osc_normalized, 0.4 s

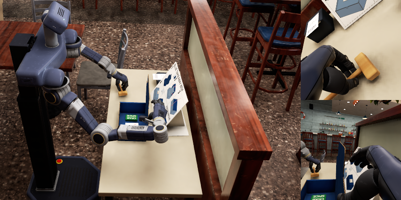R 542 -170 268, -35 72 -60, 40 69 60, 76, tips 15 1 124, 21 92 125, 4 92 126, -12 93 121, -27 93 108. L 378 330 30, 0 0 -100, -99 -11 0, 7, tips 15 -34 125, 21 -58 126, 4 -55 126, -13 -53 122, -28 -53 109. Base. Camera 433 -1498 1362, 6 79 -61, 100 -3 7

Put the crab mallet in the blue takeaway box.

[0.002, 0.002, 0.000, 0.000, 0.000, 0.000, -0.58, 0.000, 0.000, 0.000, 0.000, 0.000, 0.000, 0.000, 0.000, 0.000, 0.000, 0.000, 0.000, 0.000, 0.000, 0.000, 0.019, -0.116, 0.487, 0.000, -0.001, -0.012, 1.00, 0.000, 0.000, 0.000, 0.000, 0.000, 0.000, 0.000, 0.000, 0.000, 0.000, 0.000, 0.000, 0.000, 0.000, 0.000, 0.000, 0.000, 0.000]
